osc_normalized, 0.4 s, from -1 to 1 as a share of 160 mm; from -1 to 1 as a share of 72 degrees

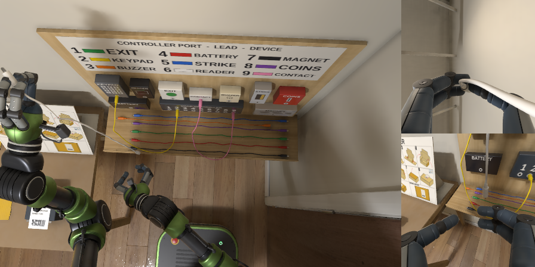R 487 241 178, 77 35 -53, 42 -91 1, 30, tips 0 -24 129, 12 23 131, -12 23 130. L 581 296 806, 52 -25 82, 85 7 -52, 0, tips 0 8 128, 12 -5 129, -12 -11 130. Base. Camera 394 -37 1268, 22 3 -98, 5 -100 -2

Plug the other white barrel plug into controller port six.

[0.000, 0.000, 0.000, 0.000, 0.000, 0.000, 0.53, 0.000, 0.000, 0.000, 0.000, 0.000, 0.000, 0.000, 0.000, 0.000, 0.000, 0.000, 0.000, 0.000, 0.000, 0.000, 0.99, 0.000, 0.000, 0.000, 0.000, 0.000, 0.000, 0.000, 0.000, 0.000, 0.000, 0.000, 0.000]
